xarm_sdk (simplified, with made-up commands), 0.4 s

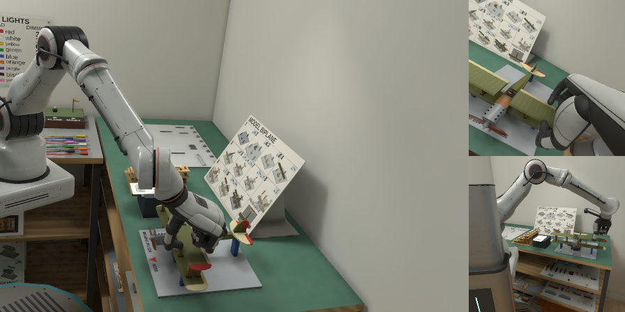R 170 -633 118, 7 15 -99, 87 -49 -1, 27, tips 23 33 157, 23 100 159, 9 63 94, -14 60 82, -31 57 76. Base. Camera -599 -1291 793, 74 56 -38, 64 -75 16
arm.set_servo_cartesian([169.7, -633.5, 117.9, -179.3, -9.5, 60.7])
arm.set_gripper_position(170)
arm.move_thumb(22.7, 32.9, 156.9)
arm.move_index(23.0, 100.4, 158.5)
arm.move_middle(9.2, 62.5, 93.6)
arm.move_ring(-14.0, 59.5, 81.7)
arm.move_little(-31.1, 57.5, 75.6)
base.move(0.0, 0.0, 0.0)

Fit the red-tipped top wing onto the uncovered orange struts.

arm.set_servo_cartesian([169.9, -633.5, 121.3, -179.3, -9.6, 60.7])
arm.set_gripper_position(201)
arm.move_thumb(21.3, 29.2, 159.3)
arm.move_index(22.0, 104.0, 160.7)
arm.move_middle(9.2, 60.7, 104.5)
arm.move_ring(-13.9, 57.2, 93.5)
arm.move_little(-30.6, 55.9, 81.7)
